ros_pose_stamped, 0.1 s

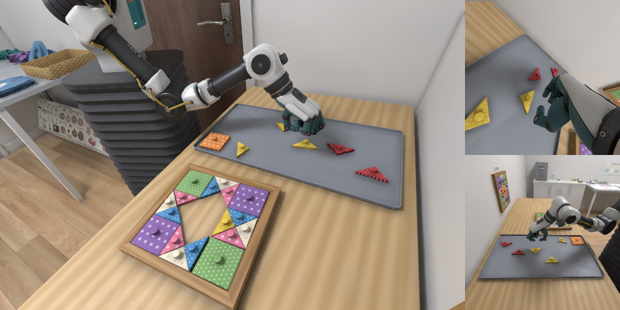R 591 -264 61, -1 0 -100, 95 -32 -1, 11, tips 18 28 106, 17 65 108, 6 43 74, -10 41 66, -22 39 60. Base. Camera 509 -783 440, -17 74 -65, 99 13 -11
pose: {position: {x: 0.5909, y: -0.2643, z: 0.0610}, orientation: {x: -0.812, y: -0.584, z: 0.004, w: 0.001}}
gripper: {position: 0.0108}
thumb: {thumb_x: 0.0178, thumb_y: 0.0284, thumb_z: 0.1061}
index: {index_x: 0.0174, index_y: 0.0652, index_z: 0.1080}
middle: {middle_x: 0.0058, middle_y: 0.0434, middle_z: 0.0741}
ring: {ring_x: -0.0100, ring_y: 0.0406, ring_z: 0.0658}
little: {little_x: -0.0217, little_y: 0.0392, little_z: 0.0597}
base: {forward: 0.0000, left: 0.0000, turn_left: 0.000}

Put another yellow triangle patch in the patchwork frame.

pose: {position: {x: 0.6080, y: -0.2508, z: 0.0411}, orientation: {x: -0.804, y: -0.594, z: -0.001, w: -0.001}}
thumb: {thumb_x: 0.0178, thumb_y: 0.0285, thumb_z: 0.1061}
index: {index_x: 0.0172, index_y: 0.0651, index_z: 0.1080}
middle: {middle_x: 0.0057, middle_y: 0.0435, middle_z: 0.0743}
ring: {ring_x: -0.0101, ring_y: 0.0406, ring_z: 0.0658}
little: {little_x: -0.0210, little_y: 0.0393, little_z: 0.0591}
